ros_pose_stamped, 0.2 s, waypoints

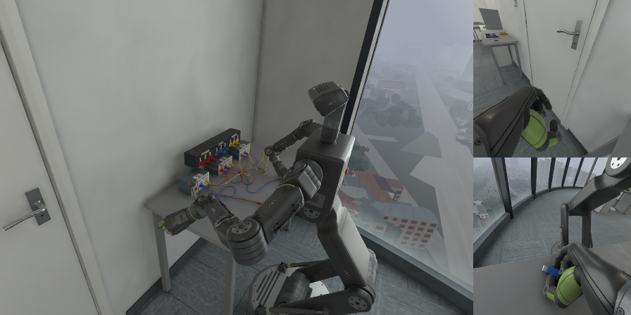R 278 -444 744, -23 -33 -91, -81 58 0, 4, tips 19 33 105, 19 62 106, 7 43 68, -10 40 61, -21 40 55. L 477 427 911, 60 -22 -77, -34 -94 0, 12, tips 17 -28 106, 18 -66 108, 7 -44 74, -10 -41 66, -21 -39 60. Base. Camera -107 946 1609, 44 -77 -46, -86 -51 5
right_pose: {position: {x: 0.2778, y: -0.4437, z: 0.7445}, orientation: {x: 0.447, y: -0.871, z: 0.096, w: 0.183}}
right_gripper: {position: 0.0044}
right_thumb: {thumb_x: 0.0187, thumb_y: 0.0332, thumb_z: 0.1047}
right_index: {index_x: 0.0186, index_y: 0.0620, index_z: 0.1058}
right_middle: {middle_x: 0.0066, middle_y: 0.0432, middle_z: 0.0685}
right_ring: {ring_x: -0.0098, ring_y: 0.0402, ring_z: 0.0608}
right_little: {little_x: -0.0208, little_y: 0.0402, little_z: 0.0550}
left_pose: {position: {x: 0.4769, y: 0.4269, z: 0.9111}, orientation: {x: 0.926, y: -0.162, z: 0.336, w: 0.059}}
left_gripper: {position: 0.0117}
left_thumb: {thumb_x: 0.0173, thumb_y: -0.0281, thumb_z: 0.1065}
left_index: {index_x: 0.0175, index_y: -0.0659, index_z: 0.1076}
left_middle: {middle_x: 0.0066, middle_y: -0.0438, middle_z: 0.0737}
left_ring: {ring_x: -0.0096, ring_y: -0.0405, ring_z: 0.0658}
left_little: {little_x: -0.0215, little_y: -0.0386, little_z: 0.0596}
base: {forward: 0.0000, left: 0.0000, turn_left: 0.000}

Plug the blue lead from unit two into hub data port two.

right_pose: {position: {x: 0.2773, y: -0.4437, z: 0.7437}, orientation: {x: 0.447, y: -0.871, z: 0.095, w: 0.183}}
right_gripper: {position: 0.0000}
right_thumb: {thumb_x: 0.0186, thumb_y: 0.0384, thumb_z: 0.1029}
right_index: {index_x: 0.0195, index_y: 0.0555, index_z: 0.1038}
right_middle: {middle_x: 0.0066, middle_y: 0.0432, middle_z: 0.0655}
right_ring: {ring_x: -0.0098, ring_y: 0.0401, ring_z: 0.0585}
right_little: {little_x: -0.0204, little_y: 0.0404, little_z: 0.0538}
left_pose: {position: {x: 0.4769, y: 0.4271, z: 0.9112}, orientation: {x: 0.926, y: -0.162, z: 0.336, w: 0.059}}
left_thumb: {thumb_x: 0.0173, thumb_y: -0.0279, thumb_z: 0.1065}
left_middle: {middle_x: 0.0066, middle_y: -0.0438, middle_z: 0.0738}
left_ring: {ring_x: -0.0097, ring_y: -0.0402, ring_z: 0.0653}
left_little: {little_x: -0.0213, little_y: -0.0386, little_z: 0.0596}
